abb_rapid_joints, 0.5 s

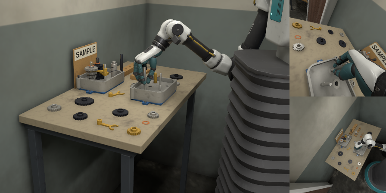R joints 9 8 118 20 -89 -10, 457 -214 875, -1 5 -100, 95 32 0, 3, tips 15 37 124, 24 54 125, 6 56 125, -10 43 56, -22 41 51. Torso joints 359. Base. Camera 462 963 1261, 0 -93 -36, -100 -1 4
MoveAbsJ [9.0,7.6,118.3,20.2,-89.4,-9.9], vmax, fine, tool0;
g_MoveTo 3.1;
Set_thumb [14.9,36.8,124.1];
Set_index [23.8,53.5,125.3];
Set_middle [6.0,56.2,125.2];
Set_ring [-10.3,42.6,56.4];
Set_little [-22.2,41.3,51.2];
Set_torso [358.6];
Set_base [0.0,0.0,0.0];

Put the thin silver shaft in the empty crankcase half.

MoveAbsJ [6.5,6.3,120.4,17.3,-86.0,-12.2], vmax, fine, tool0;
g_MoveTo 0.0;
Set_thumb [13.9,44.1,122.0];
Set_index [22.6,51.6,124.7];
Set_middle [5.7,50.0,122.1];
Set_ring [-10.7,43.0,56.7];
Set_little [-21.8,41.3,51.2];
Set_base [0.1,0.1,0.0];
